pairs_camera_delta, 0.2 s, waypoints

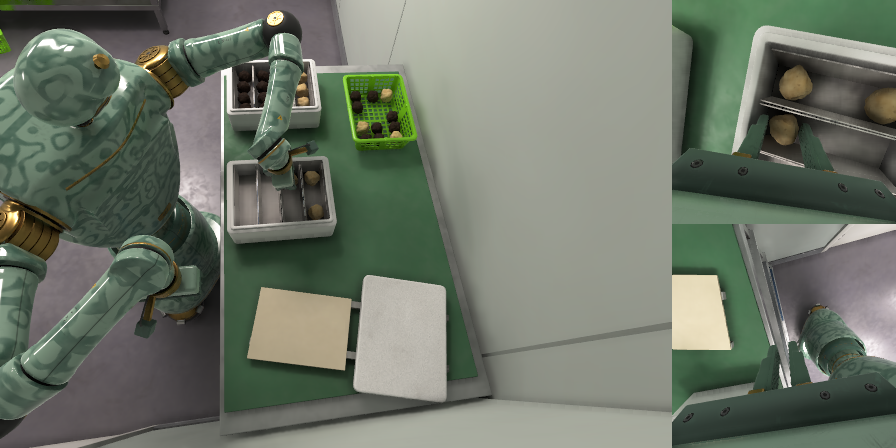R -315 148 742, -8 41 91, -99 8 -13, 14. L -123 -127 975, 10 17 98, 12 98 -18, 43. Base. Camera 921, 9 -41 -91

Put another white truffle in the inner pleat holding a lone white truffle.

R: position x=+0 y=+0 z=+0 | L: position x=+0 y=-9 z=-27 rotation rx=-0.4 ry=+0.1 rz=+0.5 | base forward=+0 left=+0 turn_left=+0.0
